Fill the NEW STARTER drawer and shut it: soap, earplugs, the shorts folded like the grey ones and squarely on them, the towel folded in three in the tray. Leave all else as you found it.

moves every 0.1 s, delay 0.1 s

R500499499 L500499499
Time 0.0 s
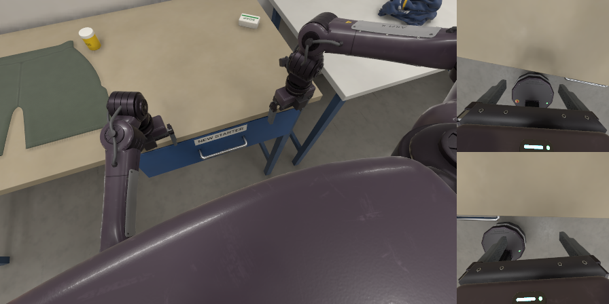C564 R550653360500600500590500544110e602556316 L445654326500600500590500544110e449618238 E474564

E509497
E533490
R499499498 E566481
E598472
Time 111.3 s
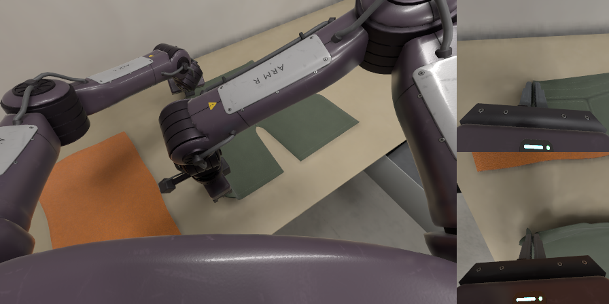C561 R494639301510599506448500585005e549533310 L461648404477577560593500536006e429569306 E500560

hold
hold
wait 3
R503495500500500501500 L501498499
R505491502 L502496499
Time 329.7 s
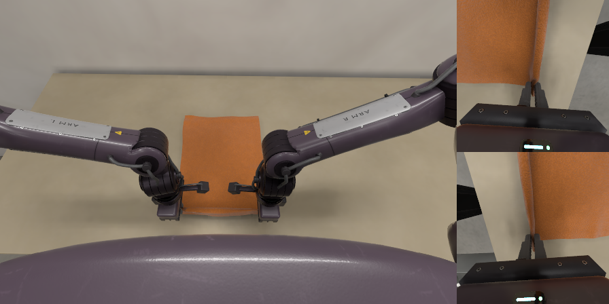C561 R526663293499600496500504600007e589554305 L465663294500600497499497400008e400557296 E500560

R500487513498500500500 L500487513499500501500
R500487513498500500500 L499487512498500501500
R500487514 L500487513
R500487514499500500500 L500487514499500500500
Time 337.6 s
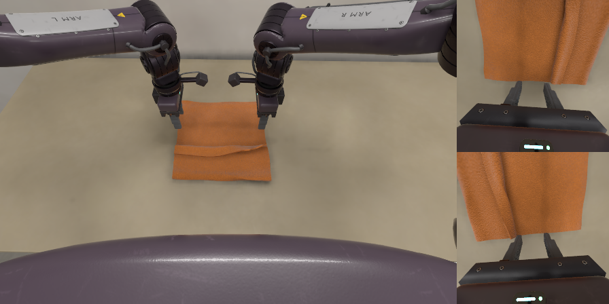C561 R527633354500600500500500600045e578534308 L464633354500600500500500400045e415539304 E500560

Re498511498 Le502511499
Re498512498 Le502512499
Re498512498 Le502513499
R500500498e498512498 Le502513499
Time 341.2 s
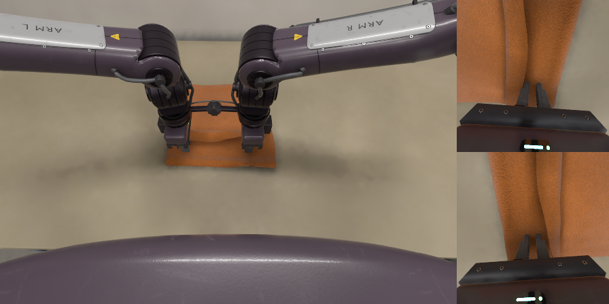C561 R515630328500600500501500600014e580531307 L473630329500600501500501400013e411531301 E500560

R500500514e495497501 L501500515
R501500514 L500500515
R501499514 L500500513
R501500514 L500500513
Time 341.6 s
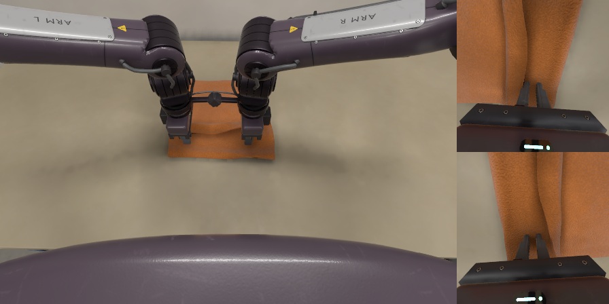C561 R515630335500600500501500600014e578530307 L473630335500600500500500400013e413530302 E500560

R500500514 L500500514
R500500514 L500500514
R500500514 L501499513
R501500513 L501499513
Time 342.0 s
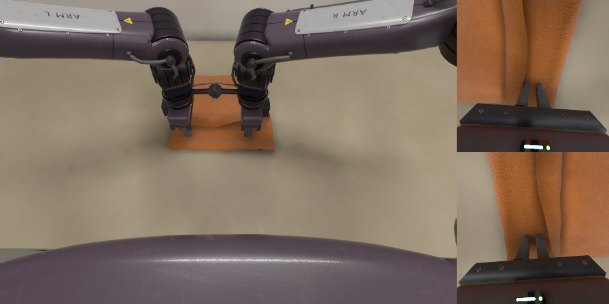C561 R515630341500600500501500600014e575531308 L473630342500600500500500400013e416531303 E500560

R501499513 L500500514
R500499513 L500500513
R500500514500500500503 L500499513500500500503
R502498515 L499497515
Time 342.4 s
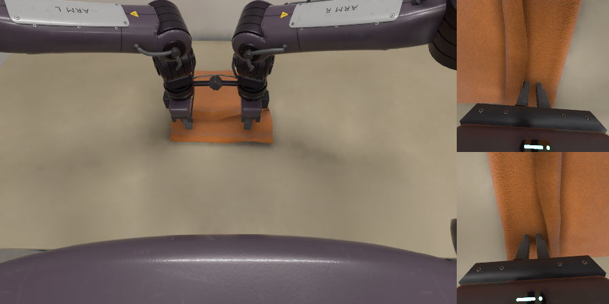C561 R515630348500600500501500600014e573531309 L473630348500600500500500400013e419531305 E500560

R504495516500500500508 L498495517500500500508
R506491517 L496491517e510495502
R507488517501500500513 L494487517501500500513
R508486517 L494485518
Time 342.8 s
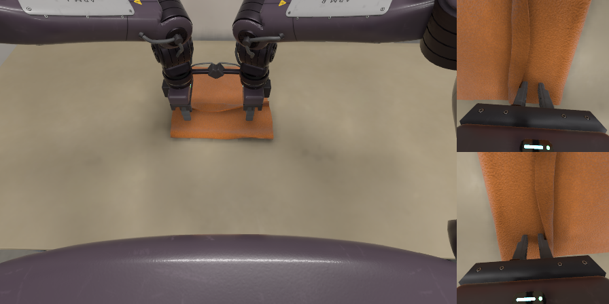C561 R517627355500600500501500600026e570531309 L471627355500600500500500400026e422530305 E500560

R508486517500500500505 L493486518500500500505
R508488519 L493488520
R508491521500500500504e485498501 L493491521500500500504
R508494523 L494495523
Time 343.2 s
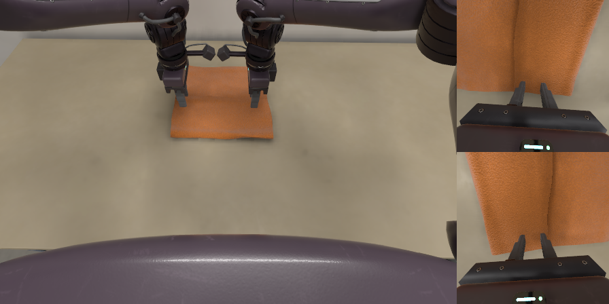C561 R521622364500600500501500600036e567529309 L468622365500600500500500400035e426528306 E500560

R507497524501500500504 L495497524501500500505
R507499524 L495499524
R506499523500500500503 L496499523
R505499521 L496499521
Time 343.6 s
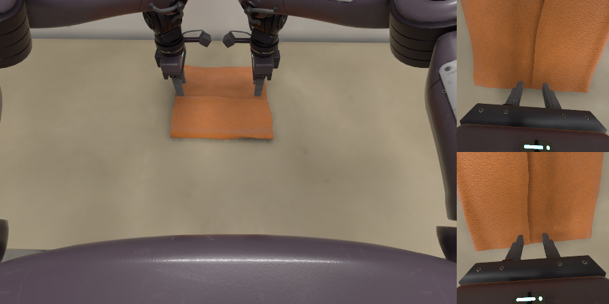C561 R524621375500600500500500600043e559531310 L466621376500600500500500400040e434530308 E500560

R505500517 L496499517500500500504
R504499512 L497500512
R503499507 L499499507
L500499502
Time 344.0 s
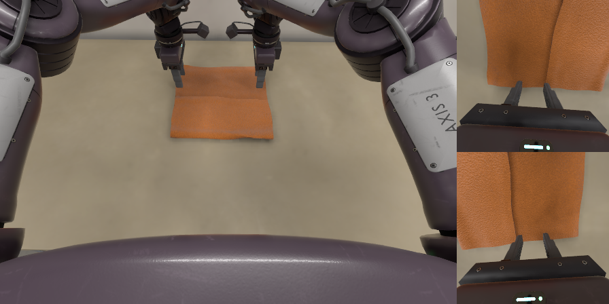C561 R525621383500600499500501600042e548537310 L464621383500600500500500400044e445535310 E500560

R501499497501500500503
hold
hold
hold
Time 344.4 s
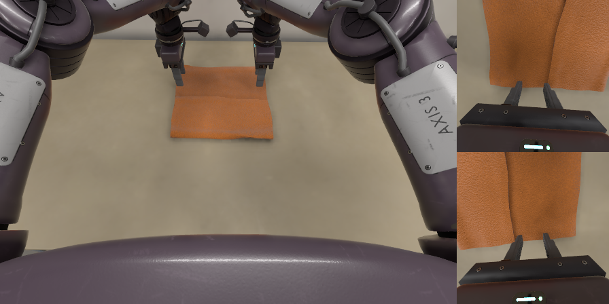C561 R525621384500600500500500600042e546538310 L464621384500600500499500400044e447536310 E500560

R501500497500500500503
hold
hold
hold
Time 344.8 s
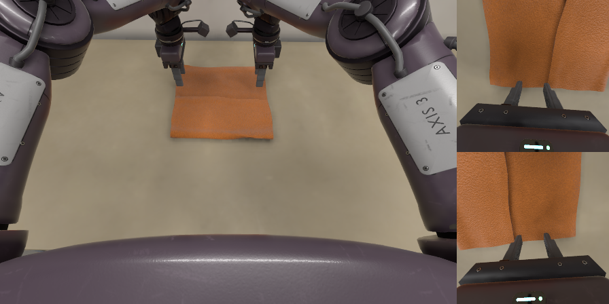C561 R525621384500600500500500600045e546538310 L464621384500600500500500400044e447536310 E500560

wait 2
R502499494 L500499495
L500499494
hold
R501500496
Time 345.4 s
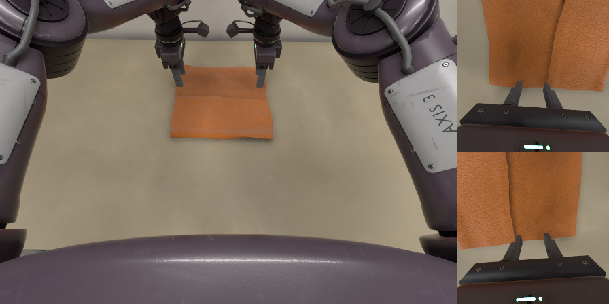C561 R525621384500600500500500600045e547537310 L464621384500600500500500400044e446536310 E500560

R501500496 L499499497
hold
B503500500
B511500500
B520500500
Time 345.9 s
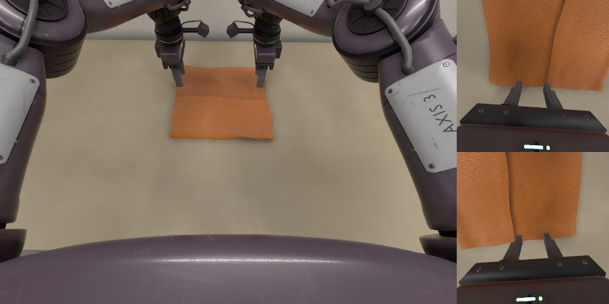C561 R526620384500600500500500600045e547537310 L464620384500600500500500400044e446536310 E500560

B528500500
B533500500
B533500500
B530500500
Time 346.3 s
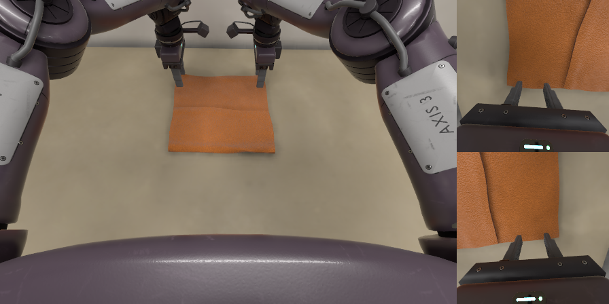C561 R526621384500600500500500600045e547538308 L464621384500600500500500400044e447536308 E500560

B523500500
B513500500
hold
hold
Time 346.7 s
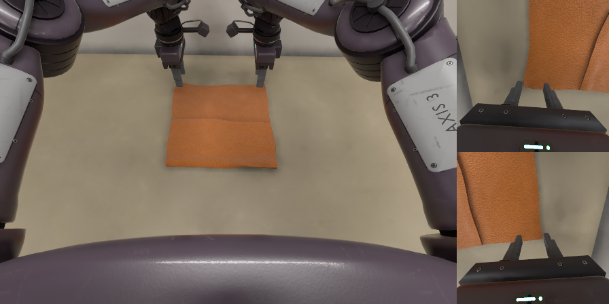C561 R525621383500600500500500600045e548537308 L464621383500600500499500400044e445535308 E500560

R502499493
hold
hold
hold
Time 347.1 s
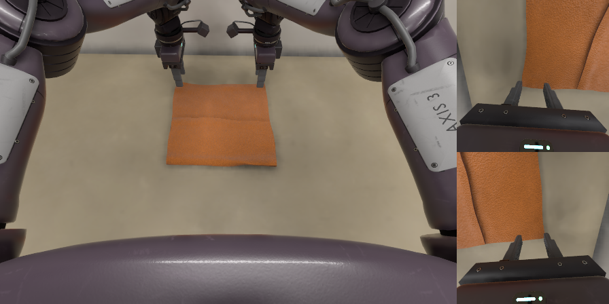C561 R526621383500600500500500600045e548537311 L464620384500600500500500400044e446536311 E500560

hold
R500499496
hold
hold
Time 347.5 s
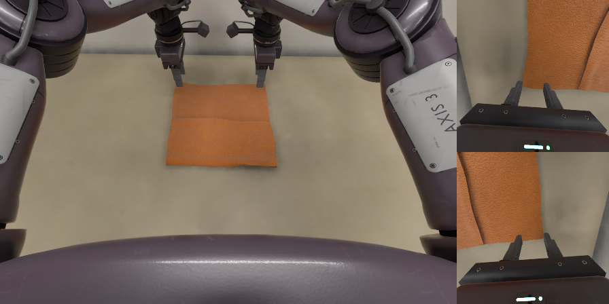C561 R525621383500600500500500600045e548537310 L464621384500600500500500400044e446536310 E500560

R501502497 L500503498
R500506498 L501507498
R500511498 L501511498
R500513498 L501513498
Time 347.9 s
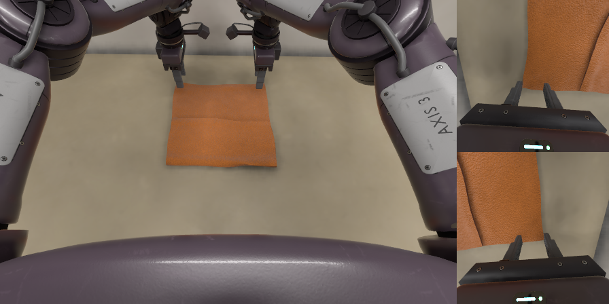C561 R525623384500600500500500600045e547539310 L464623384500600500500500400044e447537310 E500560

R500513497 L501513498
R500511497 L500512498
R501509497 L499509498
R501507496 L500507497
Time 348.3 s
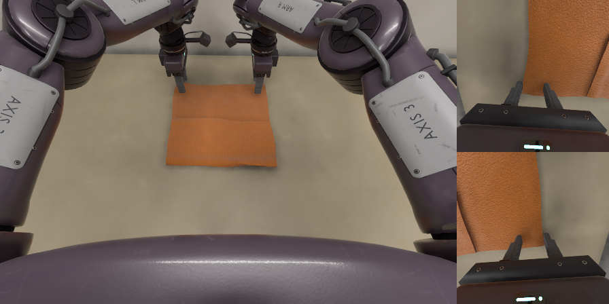C561 R525629384500600500500500600045e545543310 L465629385500600500500500400044e449541311 E500560

R501506496 L500506496
R501506496 L500505496
R501504496 L499504496
R501503496500500500497 L499504496
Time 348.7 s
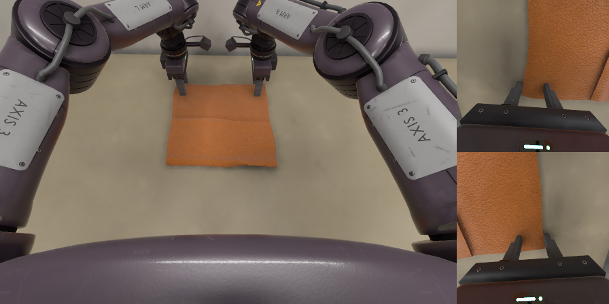C561 R525631384500600500500500600045e544545310 L465631385500600500500500400044e449543311 E500560

R501504497500500500496
R501503497500500500509
hold
hold
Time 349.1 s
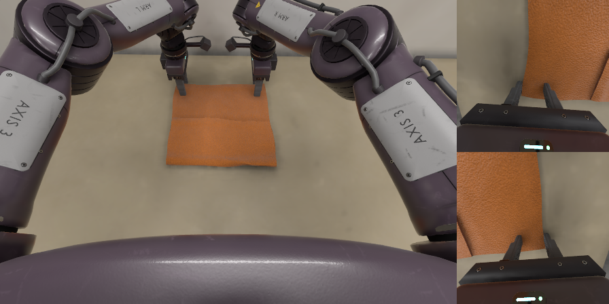C561 R525631385500600500500500600044e544546311 L465631385500600501500501400044e449544312 E500560

hold
hold
R501503496
hold
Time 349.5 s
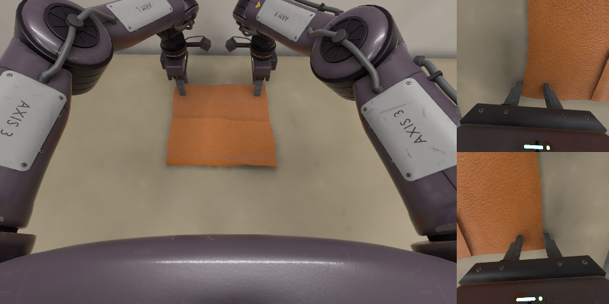C561 R525631385500600500500500600044e544546311 L465631385500600500500500400044e449544312 E500560

hold
R501503496500500500494 L500503496500500500494
hold
hold
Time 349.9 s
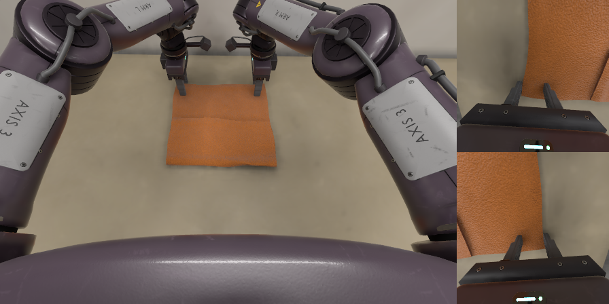C561 R525631385500600500500500600044e544545311 L465631385500600501500501400044e449544312 E500560

hold
R501503497500500500495 L499503497500500500495
hold
L500503497500500500497
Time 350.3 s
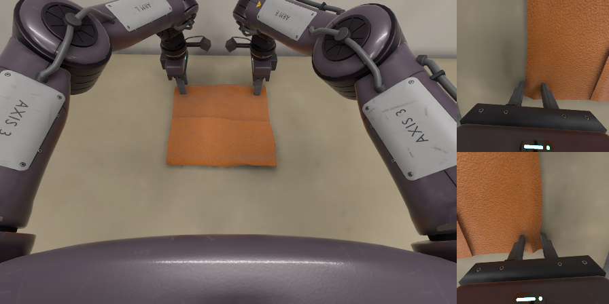C561 R525631385500600500500500600034e544546311 L465631385501600501500501400034e449544312 E500560

R501503497500500500494 L500503497500500501494
hold
hold
hold
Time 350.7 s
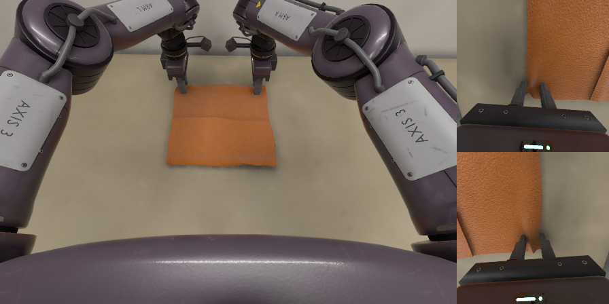C561 R525631385500600500500500600028e544546311 L465631385500600501500501400028e450544312 E500560

R501503497500500500494 L499503497500500500494
hold
hold
hold
R501503497500500500494 L499503497499500500494
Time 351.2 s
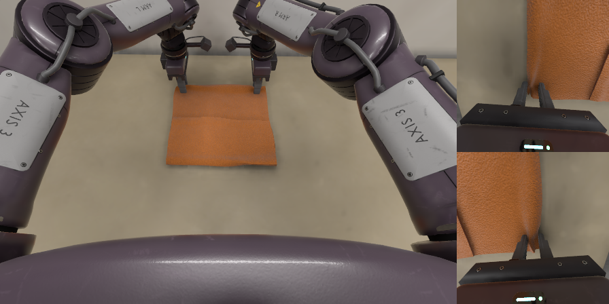C561 R525631385500600500500500600022e544546311 L465631385500600501500501400023e449544312 E500560

hold
L500503497500500500500
hold
R502502498500501500494 L499503497500500500493
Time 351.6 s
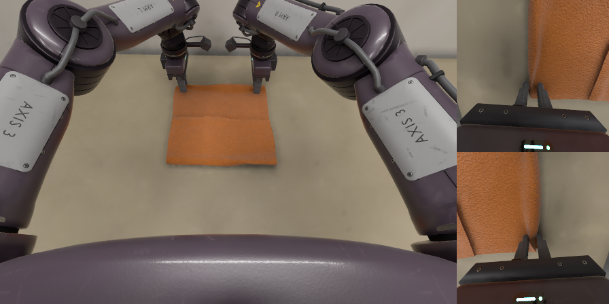C561 R525631385500600500500500600017e544546311 L465631385500600500499500400017e450544312 E500560

hold
hold
R501503497
R501503497500500500496 L499503497500500500494
hold
